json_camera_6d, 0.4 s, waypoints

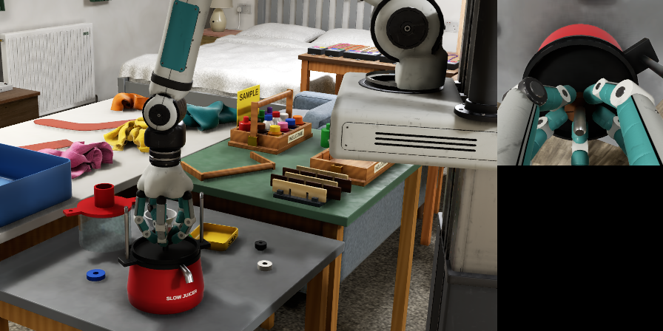R -163 136 1444, -3 95 31, 54 27 -79, 26, tips 0 -20 146, 19 -6 146, 13 16 146, -13 17 146, -20 -6 147. Base. Camera 712, 3 -95 -31
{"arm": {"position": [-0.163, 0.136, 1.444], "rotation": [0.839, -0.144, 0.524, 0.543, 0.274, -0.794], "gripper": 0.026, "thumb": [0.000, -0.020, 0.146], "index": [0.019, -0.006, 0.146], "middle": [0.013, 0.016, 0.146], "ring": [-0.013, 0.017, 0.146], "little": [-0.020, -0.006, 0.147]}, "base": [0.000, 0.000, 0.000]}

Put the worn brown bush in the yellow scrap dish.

{"arm": {"position": [-0.161, 0.088, 1.428], "rotation": [0.839, -0.144, 0.524, 0.543, 0.274, -0.794], "gripper": 0.011, "thumb": [0.000, -0.006, 0.138], "index": [-0.002, 0.001, 0.133], "middle": [0.000, 0.001, 0.134], "ring": [0.001, 0.000, 0.133], "little": [0.003, 0.000, 0.133]}, "base": [0.000, 0.000, 0.000]}
